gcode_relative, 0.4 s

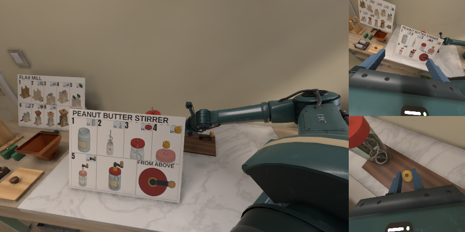R 519 -412 74, 69 -5 -73, -6 -100 1, 26. L 314 206 458, 65 -55 -52, -64 -77 2, 110. Base. Head -37 35. Camera 99 -54 539, 65 -50 -57, -61 -79 0

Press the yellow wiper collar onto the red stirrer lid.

T1 G91 G1 X20.4 Y17.0 Z97.6 A0.2 B0.1 C11.9 S13.0
